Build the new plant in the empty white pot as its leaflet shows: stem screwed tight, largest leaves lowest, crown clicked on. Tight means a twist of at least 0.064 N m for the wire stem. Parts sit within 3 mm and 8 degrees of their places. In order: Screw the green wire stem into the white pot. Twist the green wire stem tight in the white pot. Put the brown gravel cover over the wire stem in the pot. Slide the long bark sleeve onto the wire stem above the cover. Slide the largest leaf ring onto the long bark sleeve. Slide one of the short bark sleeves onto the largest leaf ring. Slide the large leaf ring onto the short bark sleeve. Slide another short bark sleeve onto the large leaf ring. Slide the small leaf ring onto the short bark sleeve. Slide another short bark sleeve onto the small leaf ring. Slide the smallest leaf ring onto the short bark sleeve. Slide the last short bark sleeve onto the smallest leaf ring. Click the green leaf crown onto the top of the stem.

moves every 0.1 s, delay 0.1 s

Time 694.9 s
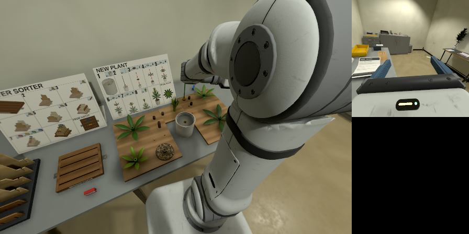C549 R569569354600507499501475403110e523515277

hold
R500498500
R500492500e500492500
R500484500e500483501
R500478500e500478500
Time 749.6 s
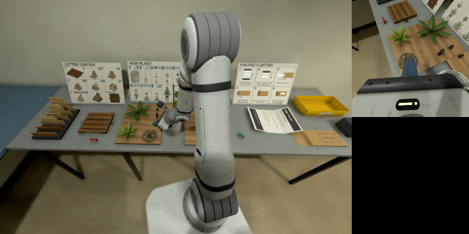C549 R467656370434570527538500593000e513528320

R504501498500499500527
R506504497500498500500
R504513497500497500500
R498523498500496501500
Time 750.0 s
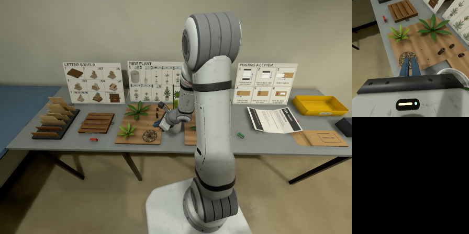C549 R468658369433570526536500593011e513529321

R492531499500496501500
R488532499500496501500
R488527498
R490520498501498501500
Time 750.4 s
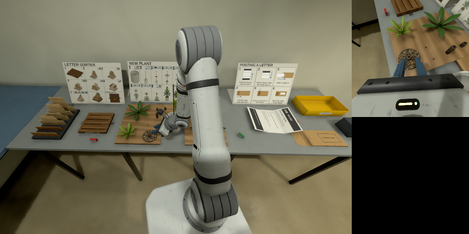C549 R464670368431569522530500595027e510537333

R494513499
R497507500
R499503500
hold
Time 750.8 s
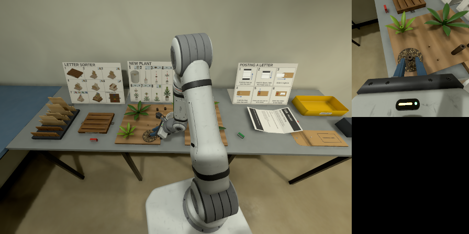C549 R462675368430568522529500596027e507543339

hold
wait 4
R496503501
R492507501
R489510502
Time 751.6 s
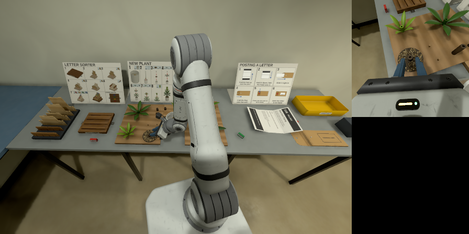C549 R461676368430568522529500596027e506544339

R489510504
R490510503499500500500
R490509502
R493507502
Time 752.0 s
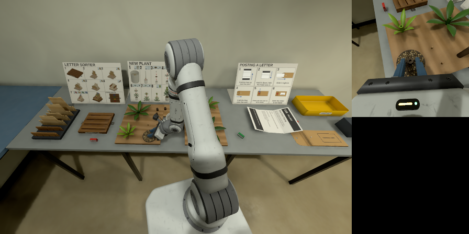C549 R457680369430568521529500596027e502548342

R496504502
R498501501
hold
hold
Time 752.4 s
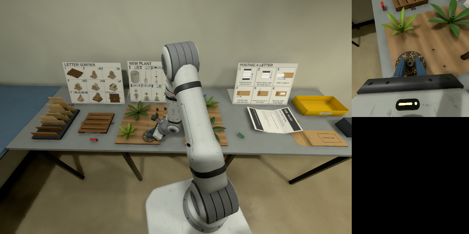C549 R455682370430568521529501596027e500550343

R500500500500500500473
hold
hold
hold
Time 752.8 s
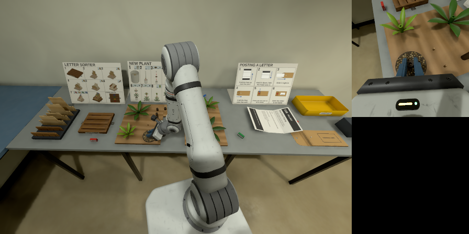C549 R455682370430568521529501596017e500550343

hold
hold
R500493500
R501486500
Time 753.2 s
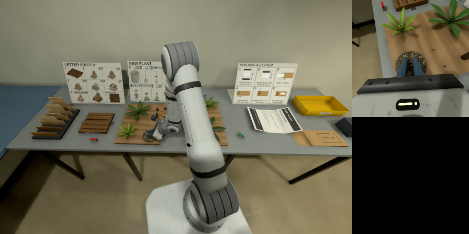C549 R455682370430568521529501596016e500550343

R504476499501501500500
R508470498500502500500
R516463498500504501500
R525459498500505501500
